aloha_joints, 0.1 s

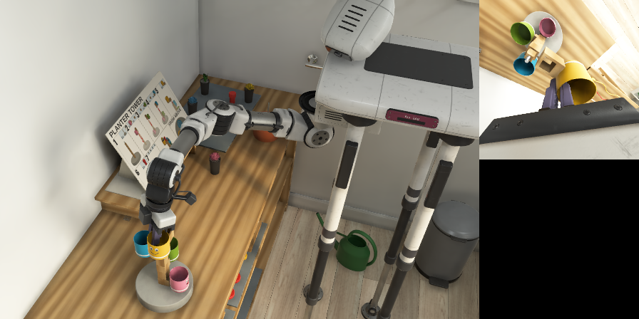R joints -30 108 -88 61 -82 93 -138, 565 583 1102, 12 13 -98, -76 65 0, 6. Torso joints 653. Base. Camera 129 1384 2164, 19 -73 -66, -96 -29 4
[-0.519, 1.890, -1.537, 1.064, -1.428, 1.624, -2.409, 0.05, 0.653, 0.000, 0.000, 0.000]

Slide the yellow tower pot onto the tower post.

[-0.472, 1.889, -1.530, 1.085, -1.425, 1.622, -2.432, 0.00, 0.653, 0.000, 0.000, 0.000]
